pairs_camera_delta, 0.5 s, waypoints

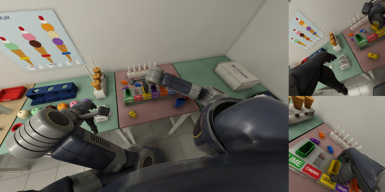R 5 -54 648, 1 58 82, -24 -79 56, 32, tips 15 14 124, 15 77 125, 7 45 63, -10 43 56, -22 41 51. L -216 96 417, 0 58 82, 36 76 -54, 96, tips 15 12 123, 21 -106 124, 4 -106 125, -13 -107 122, -28 -104 102. Base. Camera 1421, 0 -57 -82

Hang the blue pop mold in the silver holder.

R: position x=+16 y=-9 z=-24 rotation rx=-0.1 ry=-3.3 rz=-4.5 grip=+14 thumb thumb_x=+0 thumb_y=-10 thumb_z=+0 index index_x=+0 index_y=+11 index_z=+0 middle middle_x=+0 middle_y=-1 middle_z=+10 ring ring_x=+0 ring_y=-4 ring_z=+8 little little_x=+1 little_y=-2 little_z=+5 | L: position x=+0 y=+0 z=+0 | base forward=+0 left=+0 turn_left=+0.0
